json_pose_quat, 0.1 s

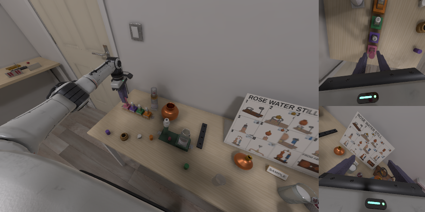R 336 -514 1056, 83 1 -55, 28 -87 41, 128. L 599 449 835, 0 0 -100, -98 -20 0, 36. Base. Head 20 46. Camera 146 27 1342, 66 23 -72, 33 -94 0
{"right": {"position": [0.336, -0.514, 1.056], "rotation": [0.116, 0.850, 0.230, 0.459], "gripper": 0.128}, "left": {"position": [0.599, 0.449, 0.835], "rotation": [0.000, -0.776, 0.631, 0.000], "gripper": 0.036}, "base": [0.000, 0.000, 0.000], "head": [0.341, 0.797]}

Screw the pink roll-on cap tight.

{"left": {"rotation": [0.000, -0.805, 0.593, 0.000], "gripper": 0.015}}
